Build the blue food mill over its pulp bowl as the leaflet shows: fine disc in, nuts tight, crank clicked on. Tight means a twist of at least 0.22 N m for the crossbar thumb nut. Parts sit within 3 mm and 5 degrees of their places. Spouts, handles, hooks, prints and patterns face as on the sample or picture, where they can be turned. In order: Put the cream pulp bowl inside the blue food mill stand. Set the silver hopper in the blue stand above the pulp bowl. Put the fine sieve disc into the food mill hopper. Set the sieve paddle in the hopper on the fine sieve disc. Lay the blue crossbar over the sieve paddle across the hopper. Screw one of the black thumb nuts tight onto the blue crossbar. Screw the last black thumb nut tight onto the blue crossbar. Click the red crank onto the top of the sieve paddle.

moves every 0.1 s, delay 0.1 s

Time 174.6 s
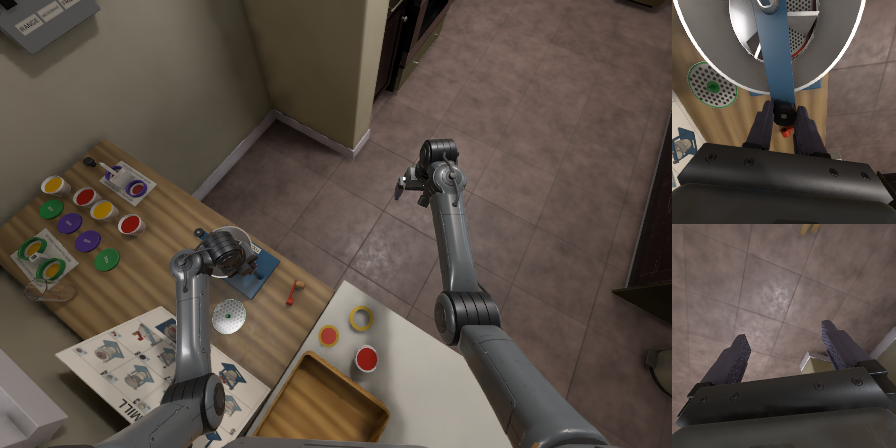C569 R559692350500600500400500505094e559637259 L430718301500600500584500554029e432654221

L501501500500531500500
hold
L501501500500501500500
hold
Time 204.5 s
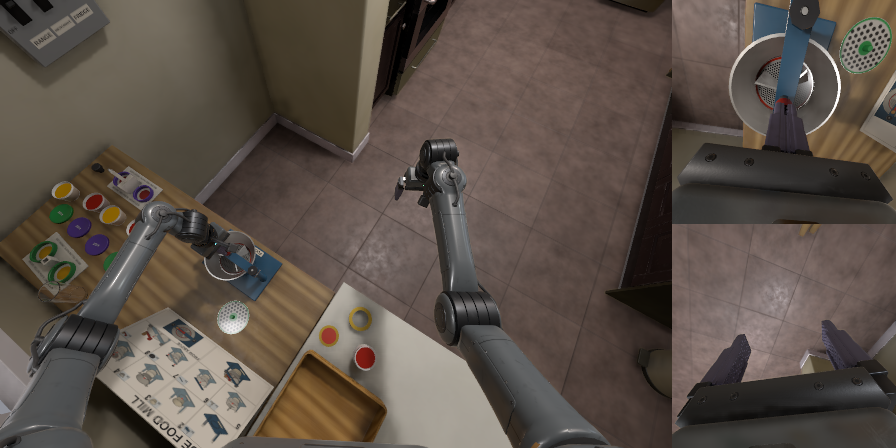C569 R561691349500600500400500504094e562636258 L410720314500600500446500416003e391630245

L500497500501500500540
L500499500500500500540
L500500500500500500527
hold
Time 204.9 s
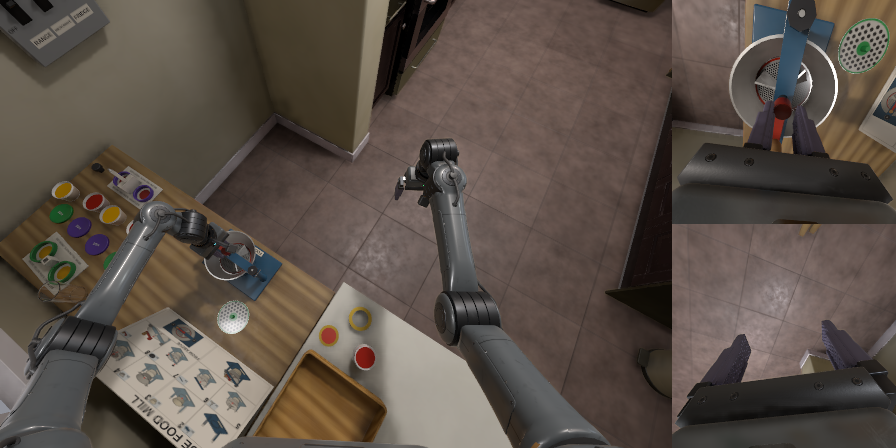C569 R561691349500600500400500504094e562636259 L410719313500600500446500416034e390630245

L500502500
L500506500
L500511500
L500513499
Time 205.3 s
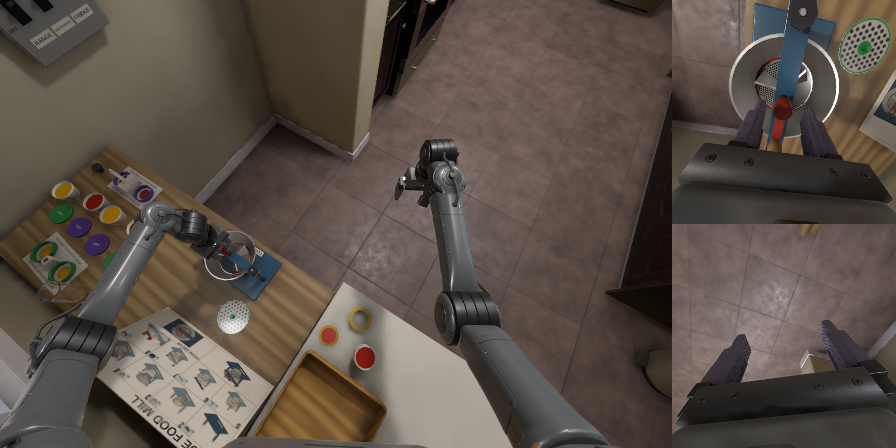C569 R561691349500600500400500504094e562636258 L410720314500600500446500416047e391630245

L500513500
L500508500
hold
hold
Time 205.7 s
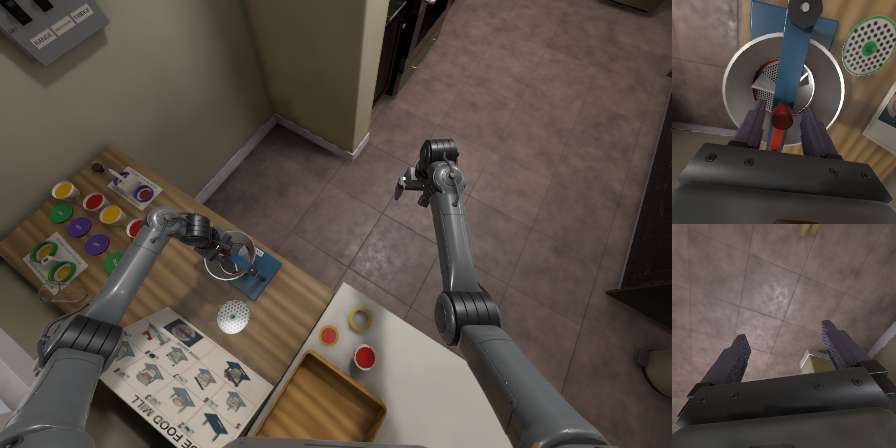C569 R561691349500600500400500504094e562636258 L410725313500600500446500416047e392631245

L500500500500500500460
L500500500500500500460
L500500500500500500460
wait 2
L500500500500500500465
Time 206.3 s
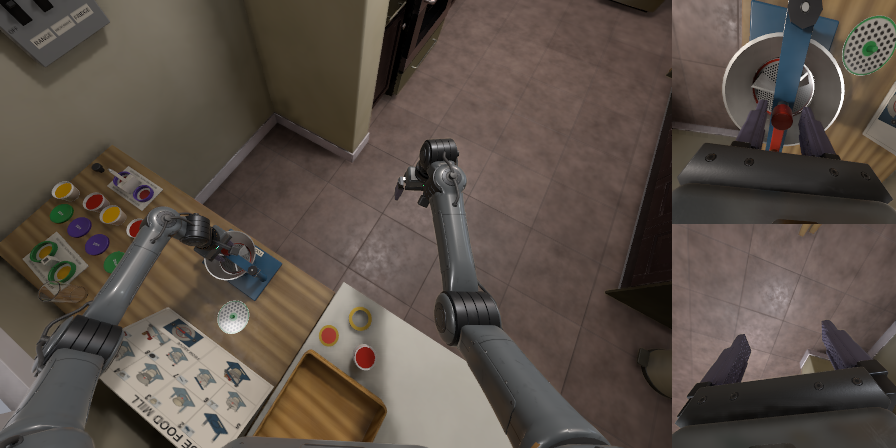C569 R561691349500600500400500504094e562636258 L410725313500600500446500416036e392631245

hold
hold
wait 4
L500497500
L500494500
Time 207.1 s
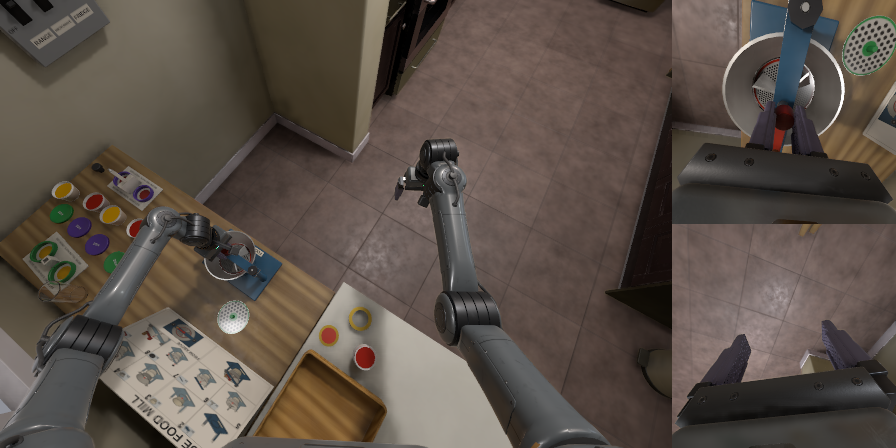C569 R561691349500600500400500504094e562636258 L410724313500600500446500416025e392631245

L500493500
L500494500
L500496500
hold
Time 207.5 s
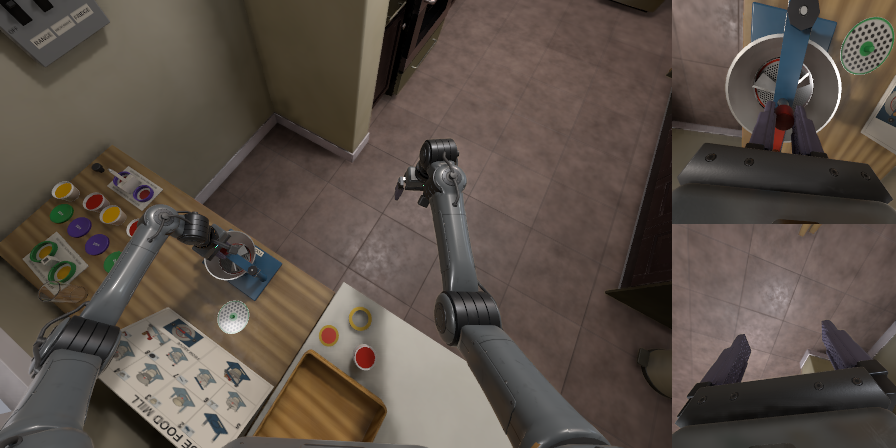C569 R561691349500600500400500504094e562636258 L410722313500600500446500416025e391631245

L500499500
hold
L500500500
L500503500
L500506500
L500507500
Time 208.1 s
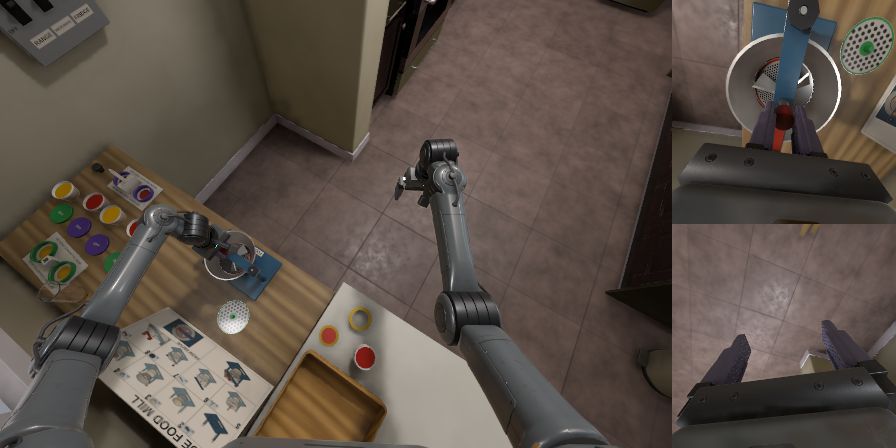C569 R561691349500600500400500504094e562636258 L410722313500600500446500416025e391631245

L500507500500500500522
L500504500
hold
hold
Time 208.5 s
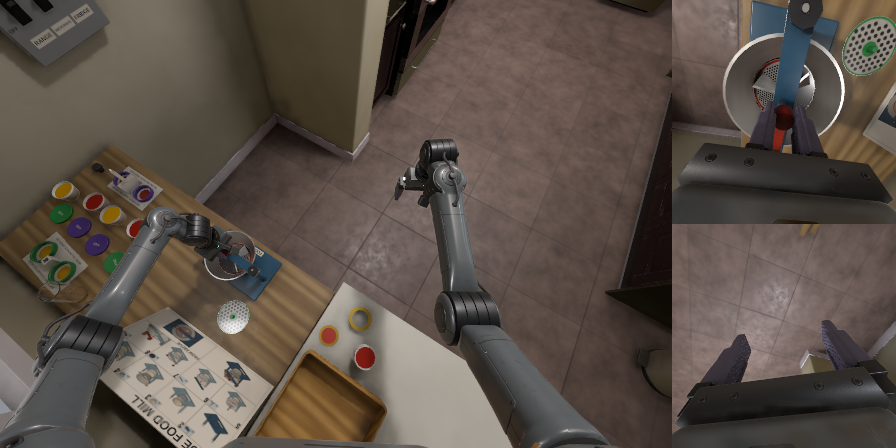C569 R561691349500600500400500504094e562636258 L410725313501600500446500416025e392631245

hold
hold
L500498501
L500488500
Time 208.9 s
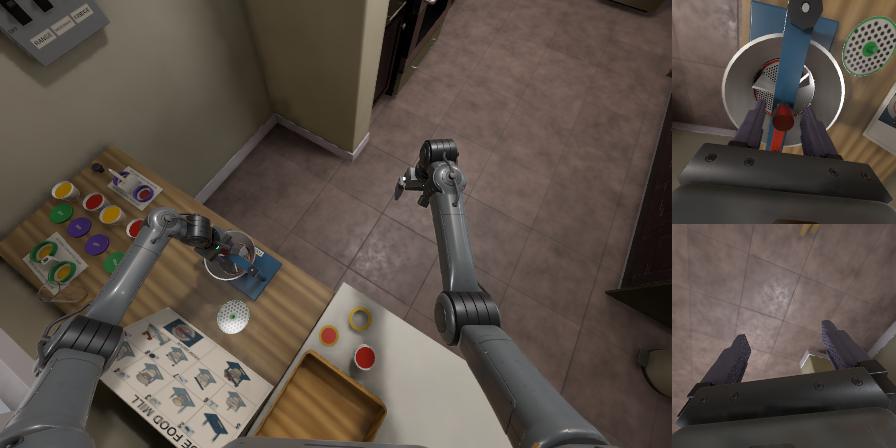C569 R561691349500600500400500504094e562636258 L410725313500600500446500416047e392631245

L500476500
L499467500
L500464500e488488504
L500468500e487486506
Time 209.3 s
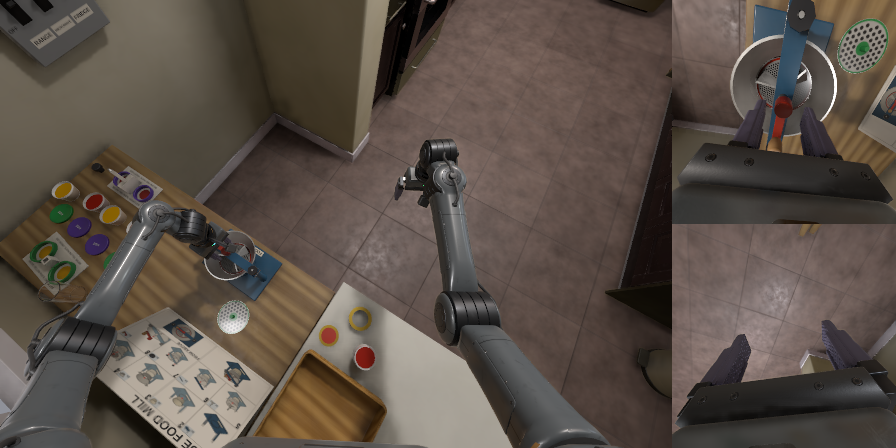C569 R561691349500600500400500504094e562636258 L410715313500600500446500416047e390630244

L500475501e488485507
L501487500e493490505
hold
L500501499
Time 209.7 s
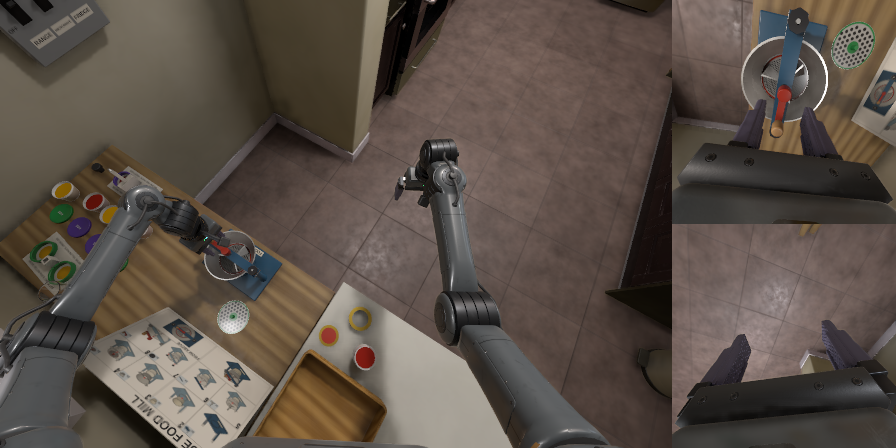C569 R561691349500600500400500504094e562636258 L410704314500600500446501416047e385624246

hold
hold
hold
hold
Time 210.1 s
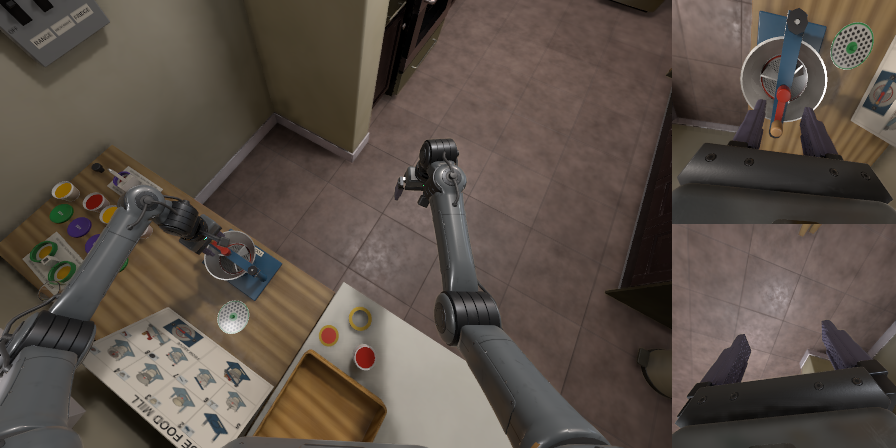C569 R561691349500600500400500504094e562636258 L410705313500600500446500416047e385624246

hold
hold
hold
hold
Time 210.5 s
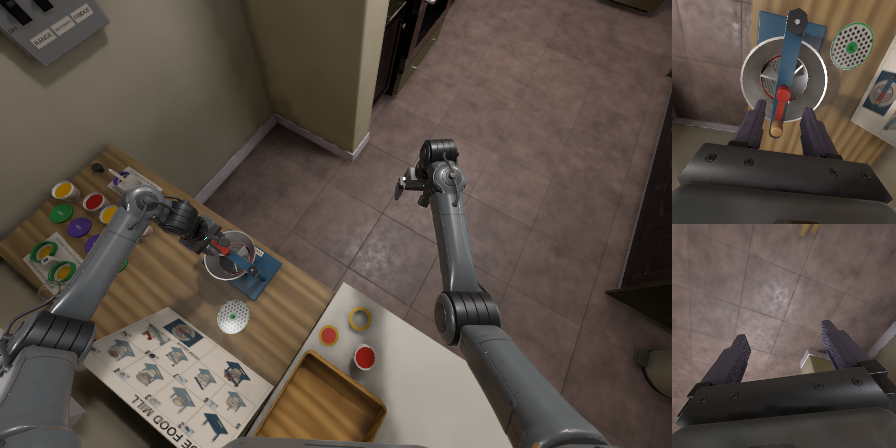C569 R561691349500600500400500504094e562636258 L410705313500600500446500416047e385624246

done
